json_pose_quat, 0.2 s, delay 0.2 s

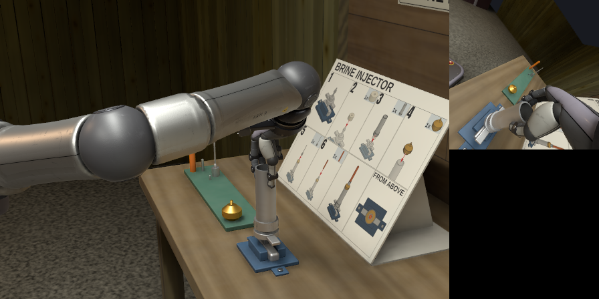R 473 -314 150, 0 -1 -100, 32 95 -1, 28, tips 12 19 104, 20 60 105, 5 60 105, -8 34 51. Base. Camera -137 -1048 541, 55 77 -34, 80 -59 -4
{"arm": {"position": [0.473, -0.314, 0.150], "rotation": [0.001, -0.162, -0.987, 0.006], "gripper": 0.028, "thumb": [0.012, 0.019, 0.104], "index": [0.020, 0.060, 0.105], "middle": [0.005, 0.060, 0.105], "ring": [-0.008, 0.034, 0.051]}, "base": [0.000, 0.000, 0.000]}

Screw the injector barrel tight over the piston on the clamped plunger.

{"arm": {"position": [0.472, -0.313, 0.150], "rotation": [0.002, -0.621, -0.784, 0.004], "gripper": 0.013, "thumb": [0.014, 0.034, 0.101], "index": [0.019, 0.050, 0.103], "middle": [0.005, 0.051, 0.102], "ring": [-0.008, 0.034, 0.048]}}
